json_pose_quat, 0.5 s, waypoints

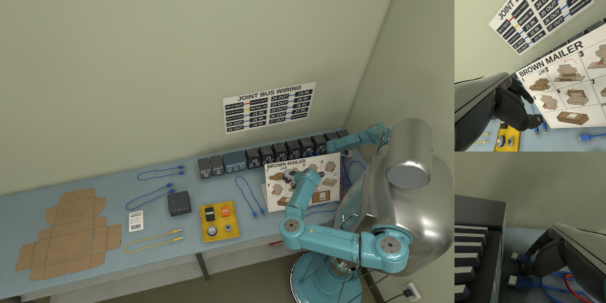R 127 -611 16, 4 -45 -89, -100 -9 0, 5, tips 15 32 125, 16 60 126, 7 44 74. L 385 -109 273, 0 0 -100, -85 52 0, 17, tips 15 -25 124, 15 -69 125, 7 -43 74. Base. Camera 332 698 1492, 27 -57 -78, -93 -37 -5
{"right": {"position": [0.127, -0.611, 0.016], "rotation": [0.156, 0.719, -0.655, 0.171], "gripper": 0.005, "thumb": [0.015, 0.032, 0.125], "index": [0.016, 0.060, 0.126], "middle": [0.007, 0.044, 0.074]}, "left": {"position": [0.385, -0.109, 0.273], "rotation": [0.003, 0.490, -0.872, 0.001], "gripper": 0.017, "thumb": [0.015, -0.025, 0.124], "index": [0.015, -0.069, 0.125], "middle": [0.007, -0.043, 0.074]}, "base": [0.000, 0.000, 0.000]}

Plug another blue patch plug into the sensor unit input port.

{"right": {"position": [0.127, -0.612, 0.019], "rotation": [0.156, 0.719, -0.656, 0.171], "gripper": 0.000, "thumb": [0.017, 0.051, 0.118], "index": [0.019, 0.041, 0.119], "middle": [0.007, 0.044, 0.069]}, "left": {"gripper": 0.016, "thumb": [0.015, -0.024, 0.124], "middle": [0.006, -0.044, 0.074]}}
